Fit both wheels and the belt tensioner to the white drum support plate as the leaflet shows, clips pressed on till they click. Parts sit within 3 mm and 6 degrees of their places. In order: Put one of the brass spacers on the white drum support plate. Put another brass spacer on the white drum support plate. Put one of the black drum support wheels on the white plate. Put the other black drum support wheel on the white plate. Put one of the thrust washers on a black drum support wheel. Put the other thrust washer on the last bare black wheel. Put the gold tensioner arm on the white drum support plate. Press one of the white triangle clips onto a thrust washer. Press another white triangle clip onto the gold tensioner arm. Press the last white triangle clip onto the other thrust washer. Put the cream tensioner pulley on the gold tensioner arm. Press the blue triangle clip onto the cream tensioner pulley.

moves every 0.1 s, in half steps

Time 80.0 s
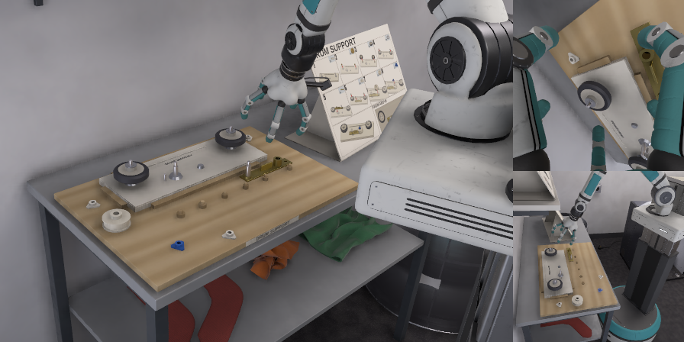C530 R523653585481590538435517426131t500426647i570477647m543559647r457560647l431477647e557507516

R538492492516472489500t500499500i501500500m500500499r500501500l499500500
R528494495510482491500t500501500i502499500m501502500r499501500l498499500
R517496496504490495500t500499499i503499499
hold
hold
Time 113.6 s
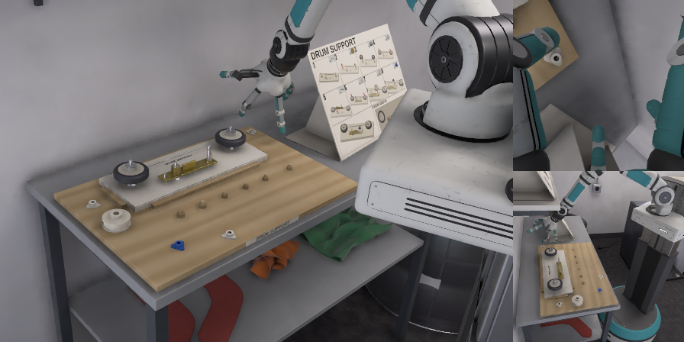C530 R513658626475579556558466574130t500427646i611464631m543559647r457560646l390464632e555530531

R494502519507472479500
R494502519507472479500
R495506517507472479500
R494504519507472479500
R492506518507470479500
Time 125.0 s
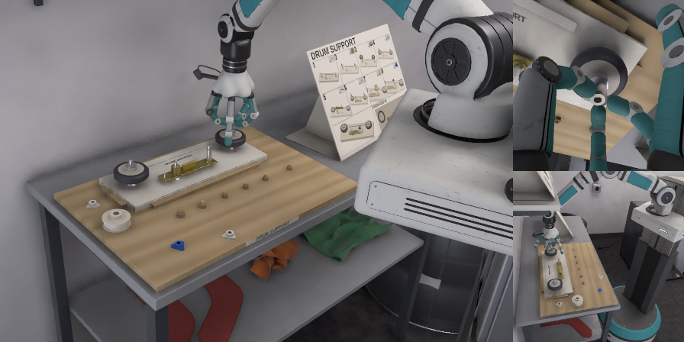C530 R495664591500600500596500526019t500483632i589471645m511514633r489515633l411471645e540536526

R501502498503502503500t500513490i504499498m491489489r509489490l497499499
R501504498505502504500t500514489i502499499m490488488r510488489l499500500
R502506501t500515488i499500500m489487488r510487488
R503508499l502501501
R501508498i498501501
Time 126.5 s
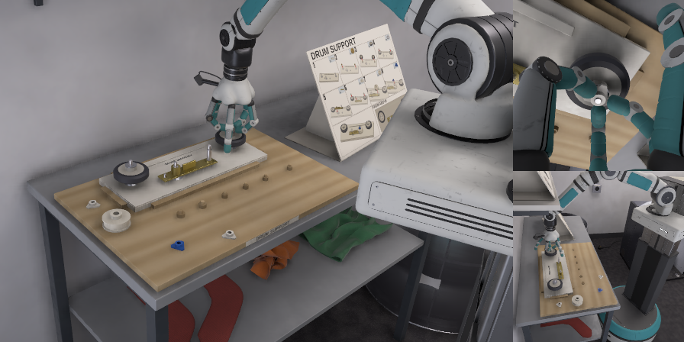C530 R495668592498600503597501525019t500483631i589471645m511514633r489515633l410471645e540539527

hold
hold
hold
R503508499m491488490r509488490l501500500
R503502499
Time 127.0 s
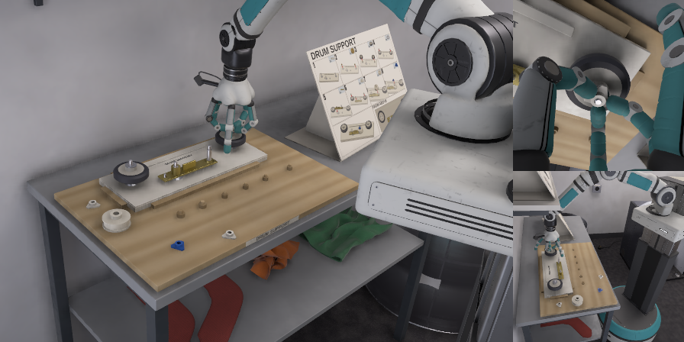C530 R495669592498600503597501525018t500484631i589471645m510513632r490514632l410471645e540539527

R503498499
R503494499
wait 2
Rt500511492m493491492r507491492
Rt500504497m497497497r503497497
Rt500499500m500501500r500501500
hold
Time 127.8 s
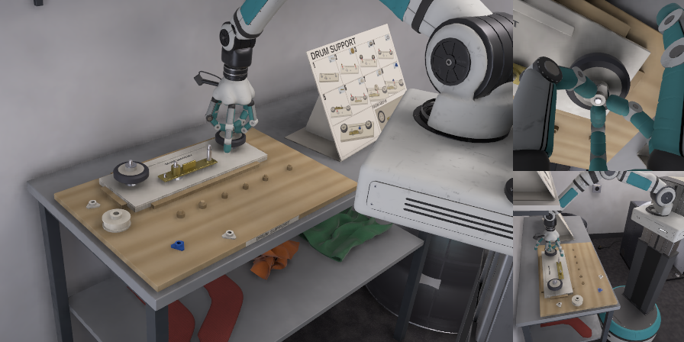C530 R495668592498600503597501525018t500483632i589471645m510513632r489514633l411471645e540538527

Rt500499500m501501500r499501500
R501494498t500498500m501502500r499502500
Rt500496500m503503500r498503500
Rt500495500i508497496m504505500r497506499l492497496
Rt500496501i513496492m503504500r497504500l484495491
Rt500497501i513496492m501503500r498503500l484495490
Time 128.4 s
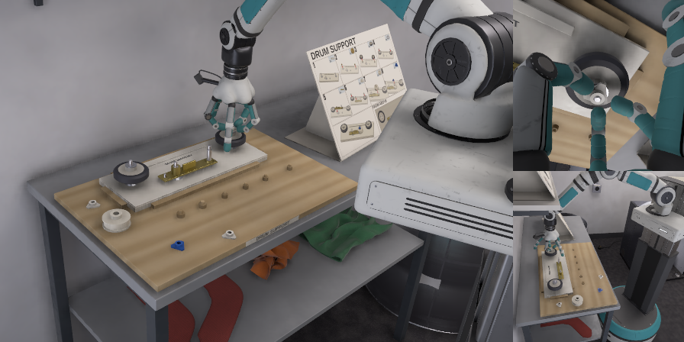C530 R495668592498600503597501525029t500478632i596469642m514518632r486519632l403468641e540538527

Ri512496492l486496490
Ri509497494l491497493
R503496499i508497494l494498495
R503488499i506498495l497499497
R502482496
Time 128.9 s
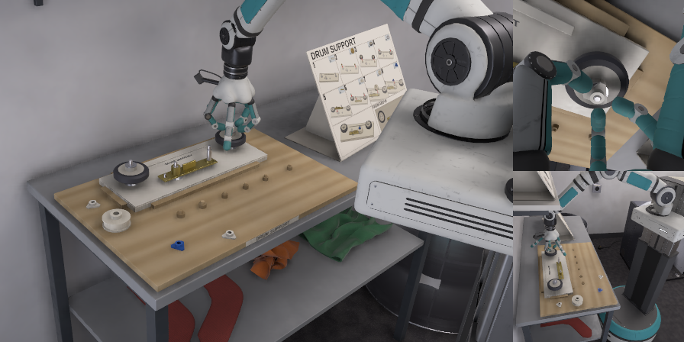C530 R495667592498600503597501525032t500476633i611464631m514519633r485520632l389464631e540537526

R503480484502494501500l498499498
R504484465504488502500l496499496
R507486444507480503500l497499497
R508492427509474504500
R510496417509470504500
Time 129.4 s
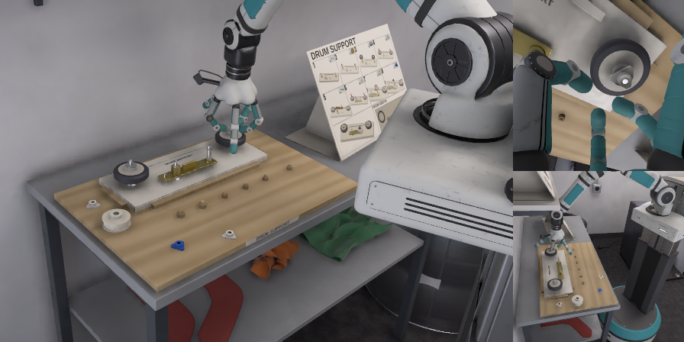C530 R496664581495600507592502539032t500476633i613463629m514519633r485520632l389464631e540526521

R510500411509468504500
R510502411509466504500
R510504411509466504500
R510504411509468504500
R511504409507468503500
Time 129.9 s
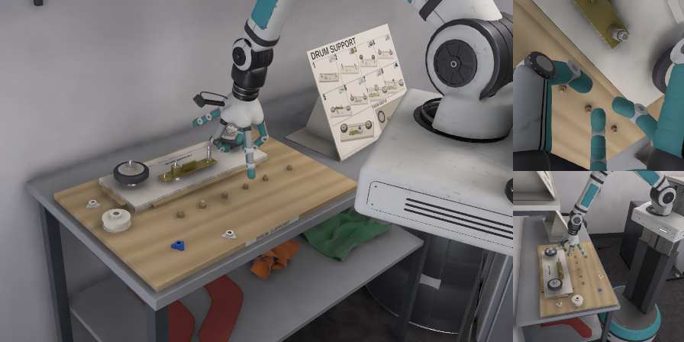C530 R499664557488598514576500565032t500476633i613463629m514519633r485520632l389464631e540514511

R511506409507468503500
R510508411508468501500
R510508411508466501500
R510506411507466503500
R512508407507468503500
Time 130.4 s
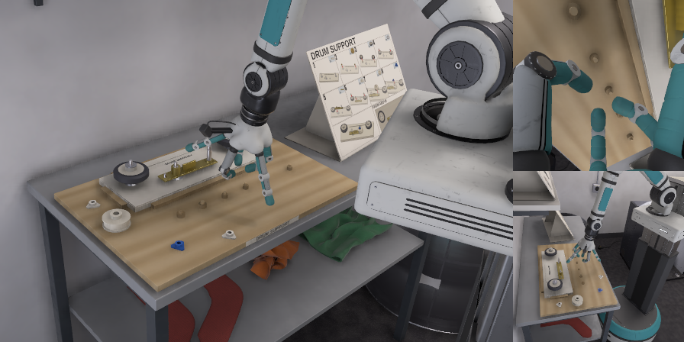C530 R501667534481597517552496585032t500476633i613463629m514519633r485520632l389464631e537509502

R510508406507468503500
R509510408508466501500
R509510413506468502500
R510508421504472502500
R509506434504476502500
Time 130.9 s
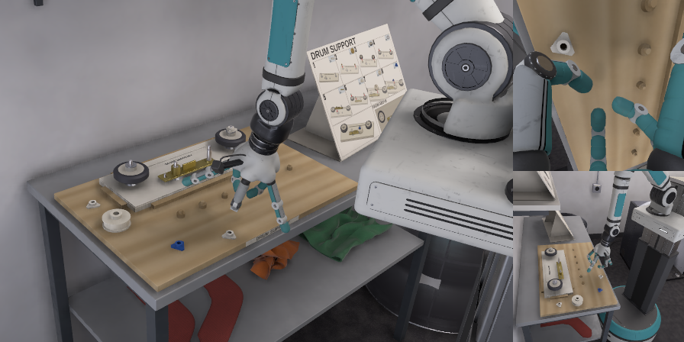C530 R503669510475595517525490596032t500476633i613463629m514519633r485520632l389464631e530508493

R508504451502480501500
R506502466500486500500
R503500484
R502500494
hold
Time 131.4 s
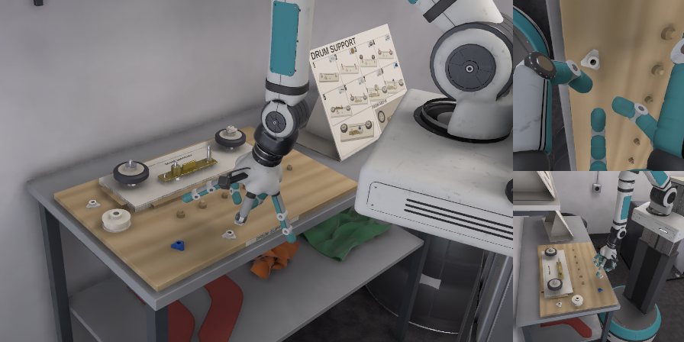C530 R504670502473595515515489598032t500476633i613463629m514519633r485520632l389464631e528509489

hold
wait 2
R501498503
hold
R503500503
hold
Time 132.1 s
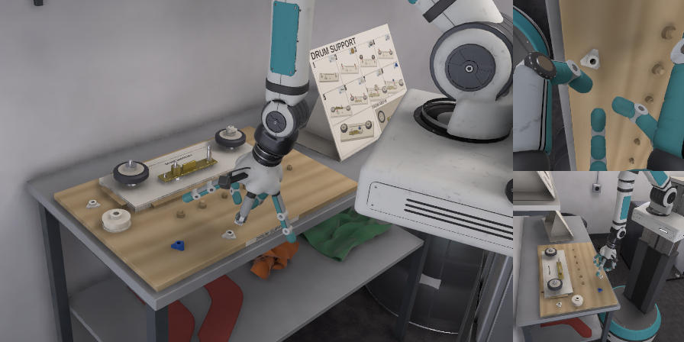C530 R504670502473595515515489598032t500476633i613463629m514519633r485520632l389464631e528509489

hold
hold
R497504497498500495500
R492512494494500489500
R487520494489500484500
R485526494487500479500
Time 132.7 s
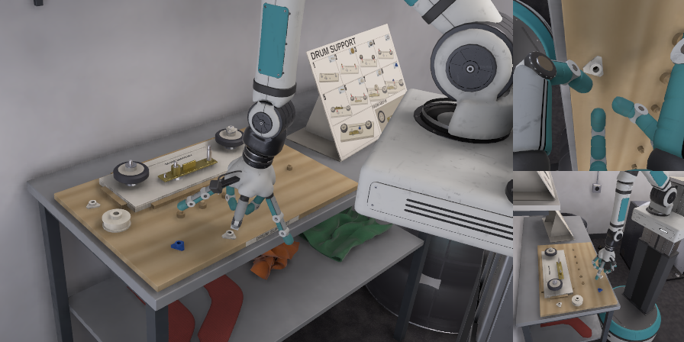C530 R502674501482598510514493599032t500476633i613463629m514519633r485520632l389464631e526511489

R483530493488500477500
R486532492488498477500
R489530495489500480500
R493526497493500486500
R496522498497500492500
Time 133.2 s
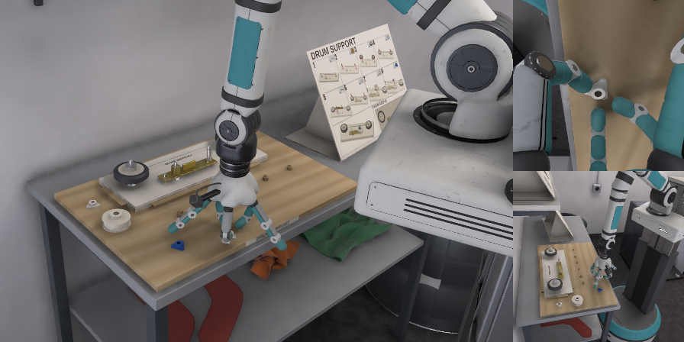C530 R499682499499600501513499599032t500476633i613463629m514519633r485520632l389464631e519519490

R501518498
R502510501
hold
Rr501500500
hold
Rt500501500m499499500r501499500
Rt500505500m497496500r503496500
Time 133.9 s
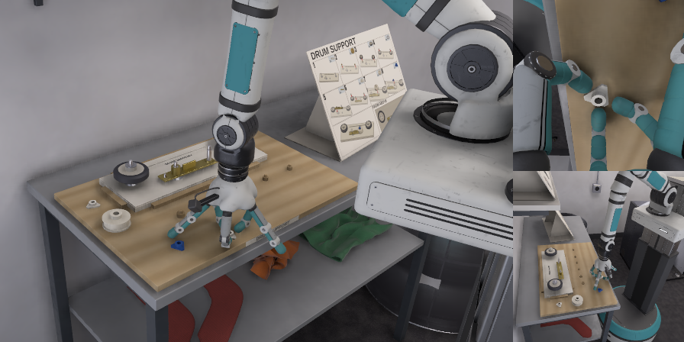C530 R499684499500600500513500599032t500476632i613463629m514519632r486519632l389464631e518522490

hold
Rt500504500m497496500r503496500
Rt500504500m497496500r503496500
Rt500504500m497496500r503496500
Rt500504500m497496500r503496500
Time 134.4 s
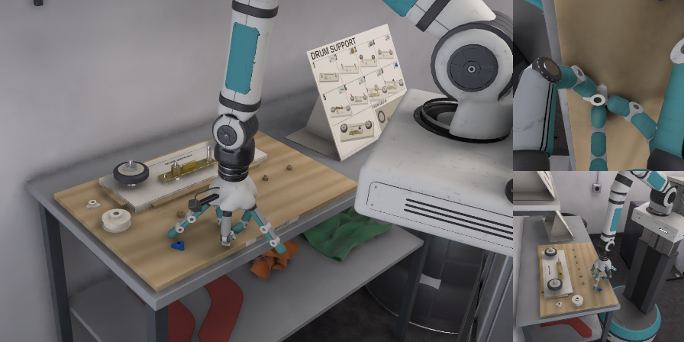C530 R499684499500600501513499599020t500482633i613463629m510514633r489515633l389464631e518522490

Rt500501499m499499499r501499499l499500499
Rt500503497i498501502m498497497r502497497l501500501
Rt500505495i494502505m497496495r503496495l504501504
R503502499t500504496i493502506r503496496l506502505
Rt500504497i494502505l507502506
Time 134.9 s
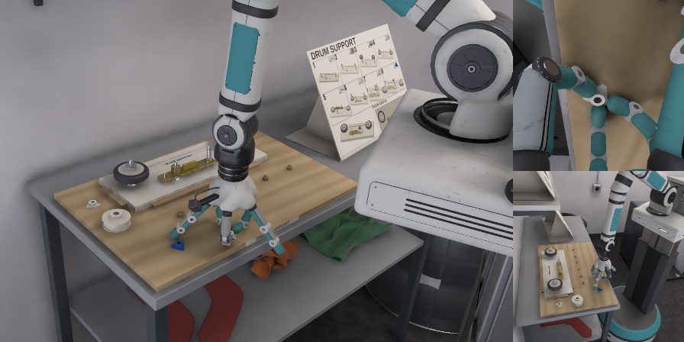C530 R499684499500600501513499599019t500483632i608465633m510515632r489514632l393465634e518522490

Ri494502505m497496497l506502505
Ri494502505l506502504
hold
R504498500
R504486500i493502506l504501503
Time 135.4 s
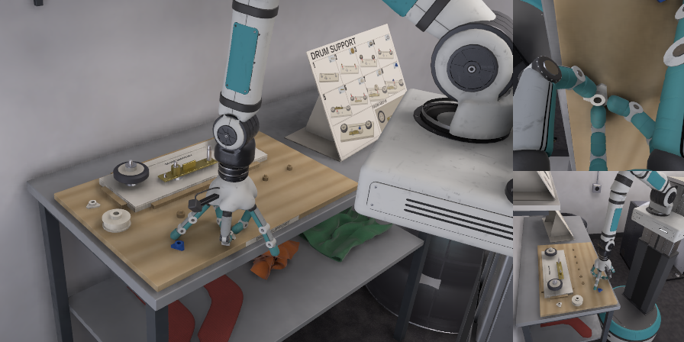C530 R499684499499600501514499599019t500483632i607466635m511514632r489514632l401468640e518521490

R501472503499498497500l505502503
R494464515498492499500l503501502
R483466530500484500500l500500499
R470472548500476500500r504497497l501500500
R460476563500470500500
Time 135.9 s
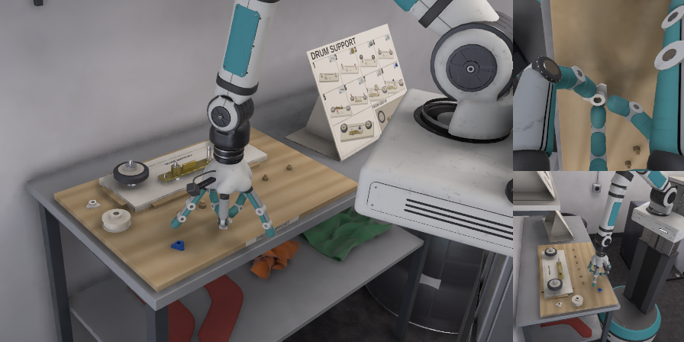C530 R495676505500600500502500600019t500483632i599468641m511514632r489514632l405469642e522516491

R455478570500466500500m496496497l504501502
R454478572500464500500
R453480573500462500500l504501502
R453482573502462501500
R453484573502464501500
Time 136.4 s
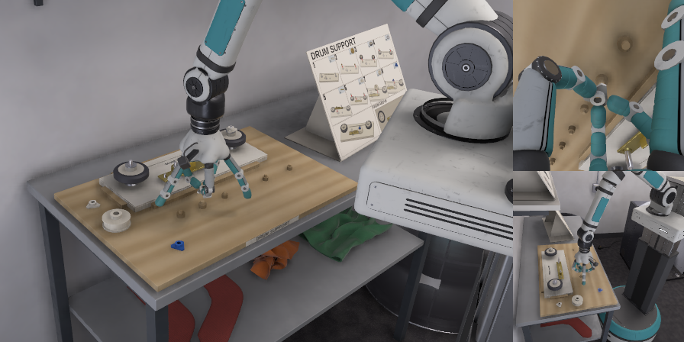C530 R482671524500600500468500595019t500483632i599468641m511514632r489514632l409470645e524519498

R452484571500464500500
R452484571500464500500
R455488570502466501500
R460492563502470501500
R466494553502474501500
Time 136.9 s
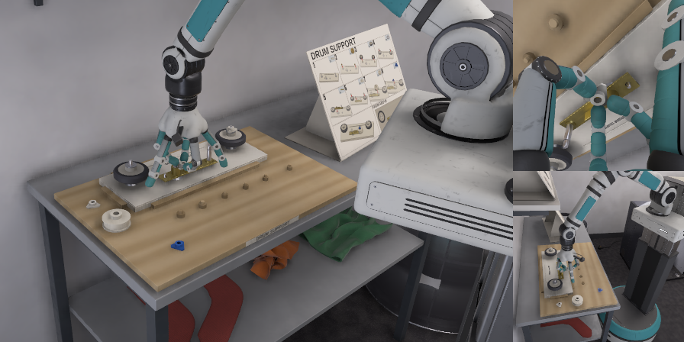C530 R469668543500600500440500580019t500483632i599468641m511514632r489514632l410470645e523528504

R477498538502480501500
R484502526502486501500
R492502514
R498500504499498502500
R503498499
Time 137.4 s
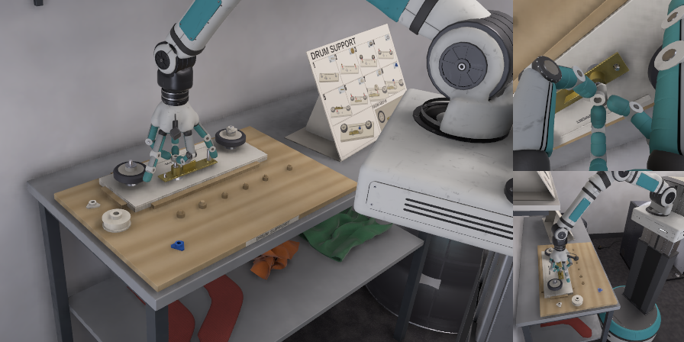C530 R465669549500600500431499573019t500483632i599468641m511514632r489514632l410470645e522532506

hold
hold
hold
R502500501498500499500t500508495i503499498m493493493r507494494l498500499
R502502501496500500500t500513491m490489490r510490491
R502506501495500502500t500514489i502499499m489488488r510489489l499500499
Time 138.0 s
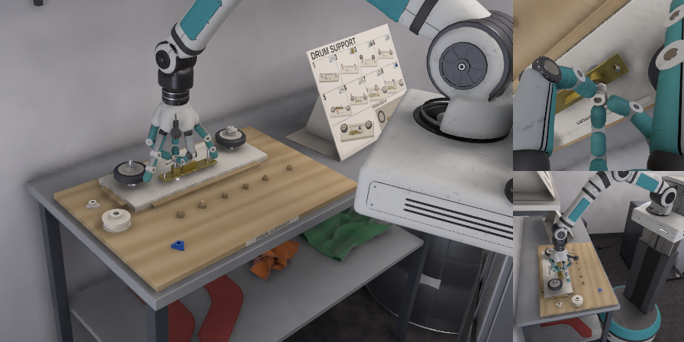C530 R465669549499600499431500573019t500483632i600468640m511514632r489515632l409470644e522533507

R502508501l501500500
R503508499498500499500i499500500r511488489
R503508499i499500501l501501501
R503508499i497501502l501501501
R503508499i496501502
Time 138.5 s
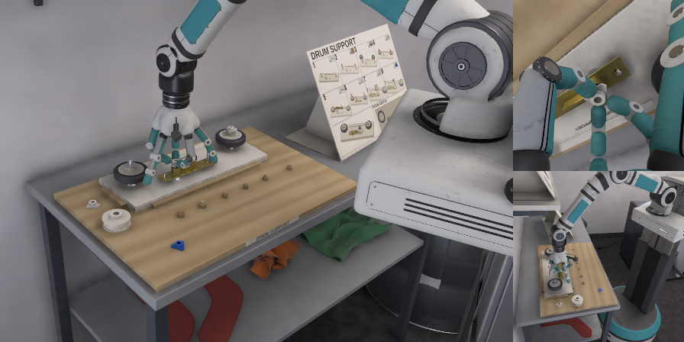C530 R465672549499600497431502573019t500483632i599468640m511514633r489515633l410471645e521535508

R503506499i498501501
Ri498501501
Ri497501502
hold
hold
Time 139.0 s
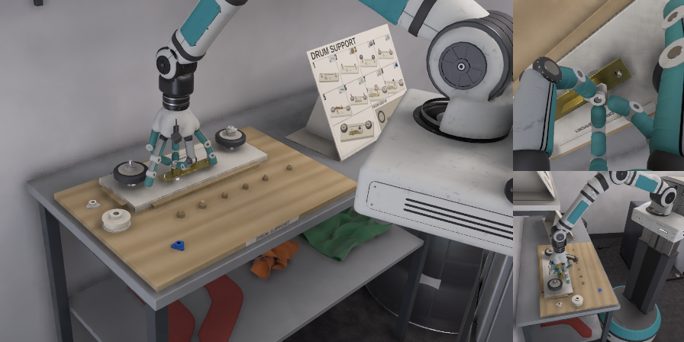C530 R465672549499600497431502573019t500483632i594469643m511514633r489515633l411471645e521536508

R502504501
R502510501
R503514499
R503516499
R503518499
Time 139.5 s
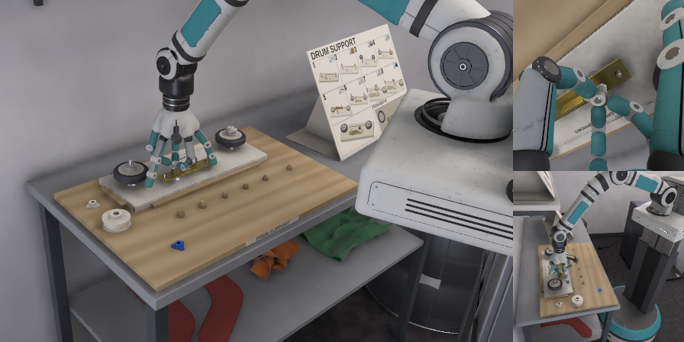C530 R465673549499600497431501573019t500483631i593470644m511514632r489515632l411471645e521537508

R503518499t500514489i500500499m490487489r509488489
hold
R503516499i499500500
R503508499i496501502
R503502499
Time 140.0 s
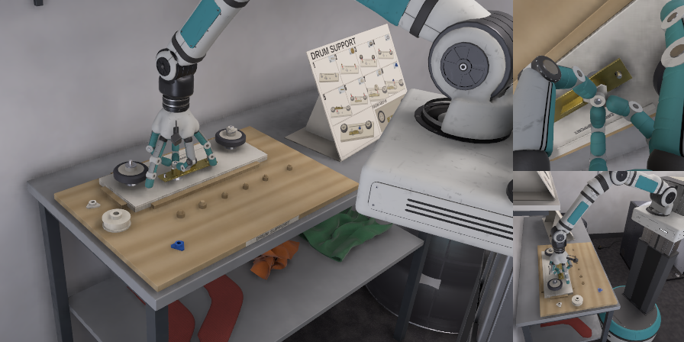C530 R465673549499600497431501573018t500483630i592470644m510513631r490513631l411471645e521537508

R503496499
R503494499
R503494499
hold
Rt500511492i501500499m493491492r507491492l499499499
Rt500509494i503499498m494493494r506493494l497499498
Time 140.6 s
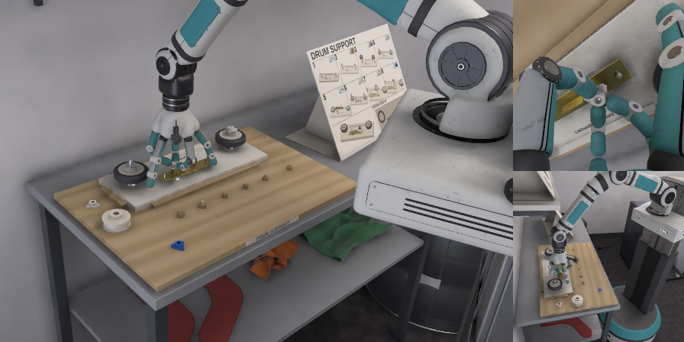C530 R465673549499600497431502573017t500483631i589471645m510513632r490513632l410471645e521536508

Rt500506496m496495496r504495496
R502494501t500502499i501500500m499498499r501498499l500500501
Rt500499500i498501501m500500499r500500499l502501501
Rm500500499r500501499
Rt500498499m501501499r499501499
Rt500498500
Rt500497500m502503500r498503500
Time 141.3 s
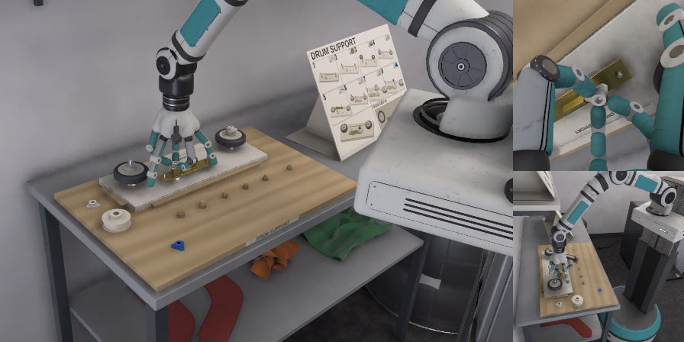C530 R465673549500600497431502573021t500481631i589471645m511514633r489515632l411471645e521536508

Rt500493501i508497496m505507500r496506500l492497496
Rt500490500i515495491m507511499r494508500l485495491
Rt500489502i516495490m507510501r493509502l485495490
Rt500489506i514495490m506509506r493510506l486495490
Rt500490509i509497493m506508510r494509509l490497492
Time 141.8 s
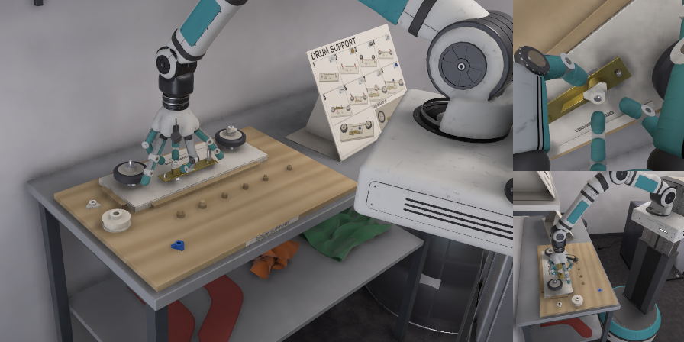C530 R465672549499600497431502573052t500466636i608465633m520528636r480527636l392465633e521536508

Rt500491510i506498495m505508511r495507509l494498495
Rt500491508m505508508r493509509l497499497
Rt500490505m506509505r493510506
Rt500490502i501500499m507509502r493510503
Rt500489501m507509501r493510501
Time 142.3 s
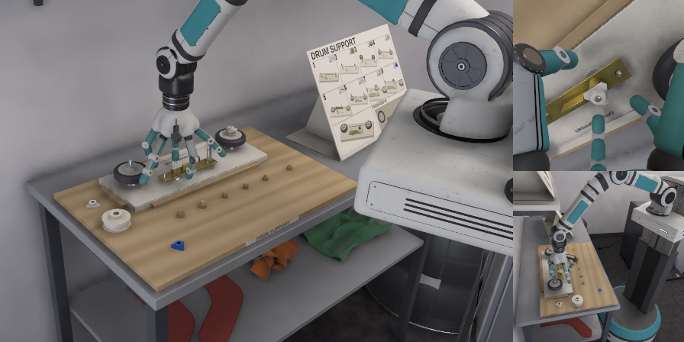C530 R465672549499600497431502573085t500450647i612464630m530541647r470541647l388464629e521536508

Rt500488500m507509500r493509500
Rt500487500m507509500r493509500
Rt500488500m507510500r493509500
Rt500488500m507510500r493510500
Rt500491500m506508500r495508500
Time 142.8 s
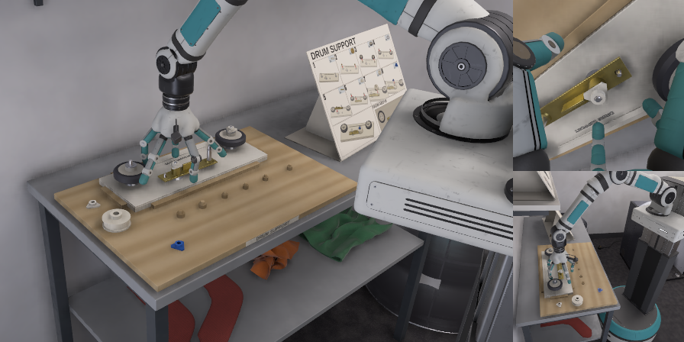C530 R465672549499600497431502573122t500431647i612464629m541556647r459556647l388464629e521536508

hold
hold
hold
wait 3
R503494499
R503488499
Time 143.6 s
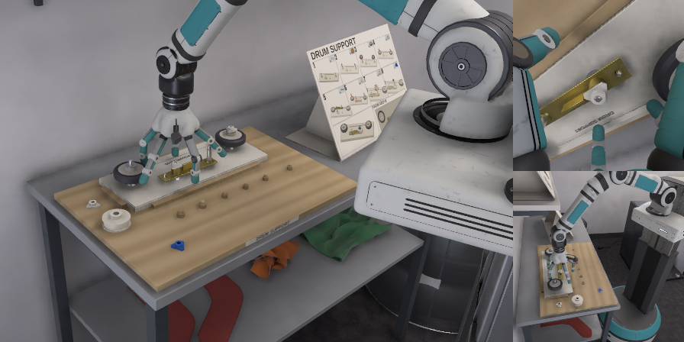C530 R465672549499600497431502573129t500427647i612464629m543559647r458559647l388464629e521536508

R501482498
R493472495504510506500
R486462487507522509500
R471458477511538516500
R455462468512550523500
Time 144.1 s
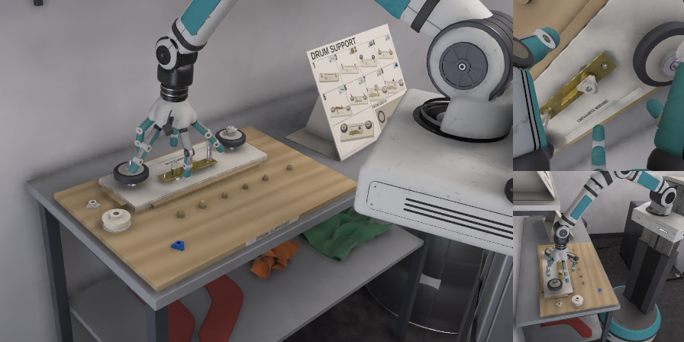C530 R461664547492600503444493583129t500427647i612464629m543559647r458559647l388464629e523528504

R447468462508556527500
R443472460505558528500
R439476459500558530500
R438480458495558533500
R439484459490558533500
